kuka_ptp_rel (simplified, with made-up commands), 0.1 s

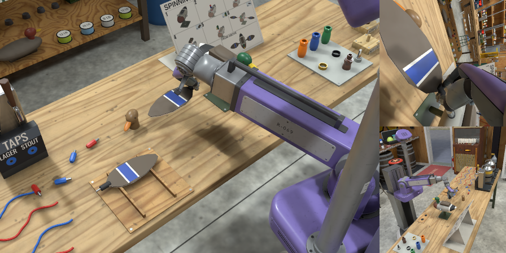R joints -28 98 50 -31 -73 1, 617 184 138, 1 -53 -85, 94 28 -17, 0, tips 15 38 121, 16 63 122, 7 32 70, -8 29 64, -17 31 57. Torso joints 585. Base. Camera -360 667 1043, 64 -30 -71, -44 -90 -1

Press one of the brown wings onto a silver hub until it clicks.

PTP_REL {A1 1.32, A2 -0.01, A3 -0.9, A4 0.09, A5 0.04, A6 -0.16}
